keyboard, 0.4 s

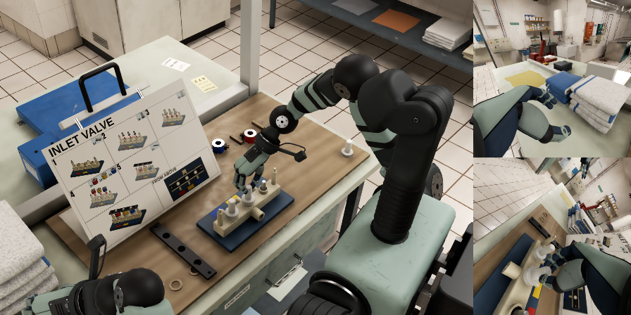R 33 941 904, -4 100 2, -85 -2 -52, 12, tips 12 27 104, 20 52 105, 5 50 105, -9 36 48. L -322 792 494, -32 71 62, 89 0 46, 44, tips 13 -11 104, 19 -67 105, 5 -68 105, -8 -33 56. Camera 1060, 0 68 73, 100 0 0

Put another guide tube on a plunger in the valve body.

R> d1 f1 s1 e44 x12 thumb 2 1 0 middle 0 -2 -1
